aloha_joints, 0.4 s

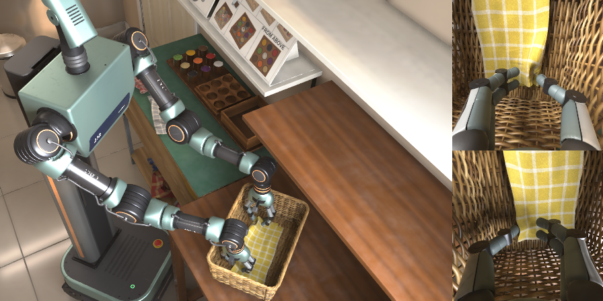R joints 39 -10 53 -1 -87 6, 624 -109 42, 7 14 -99, 100 0 7, 28, tips 0 -23 145, 12 22 146, -12 22 146. L joints 39 -12 52 -1 -86 7, 624 85 42, 7 -15 -99, -100 0 -7, 27, tips 0 23 146, 12 -21 146, -12 -21 147. Torso joints 750. Base. Camera 841 -826 1484, -24 61 -76, 92 39 3
[0.687, -0.218, 0.901, -0.024, -1.506, 0.123, 0.22, 0.000, 0.023, 0.146, 0.012, -0.021, 0.146, -0.012, -0.021, 0.147, 0.674, -0.183, 0.933, -0.016, -1.526, 0.107, 0.22, 0.000, -0.023, 0.145, 0.012, 0.022, 0.146, -0.012, 0.022, 0.146, 0.750, 0.000, 0.000, 0.000]

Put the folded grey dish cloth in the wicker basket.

[0.658, -0.211, 1.034, 0.015, -1.546, 0.097, 0.27, 0.000, 0.026, 0.146, 0.012, -0.025, 0.146, -0.012, -0.025, 0.147, 0.642, -0.193, 1.074, -0.025, -1.567, 0.096, 0.27, 0.000, -0.026, 0.145, 0.012, 0.025, 0.146, -0.012, 0.025, 0.146, 0.750, 0.000, 0.000, 0.000]
